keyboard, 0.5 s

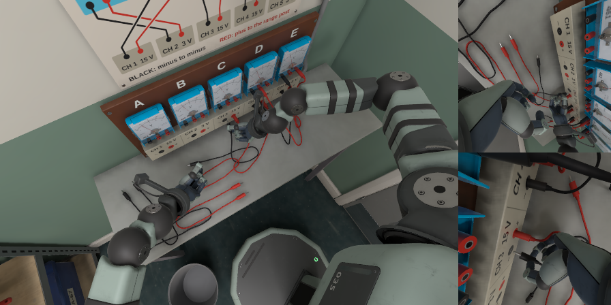R -7 706 363, -92 36 14, 37 92 10, 2, tips 14 28 91, 17 46 92, 5 38 53, -9 36 47. L -74 595 202, 53 6 84, 7 -100 2, 12, tips 14 -22 90, 15 -56 92, 5 -37 62, -8 -33 55. Base. Camera 762, -1 93 38, 100 1 0

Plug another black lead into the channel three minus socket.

R> a5 f7 s2 k8 e3 l6 x2 thumb -1 0 -1 index 0 -1 -1 L> x1
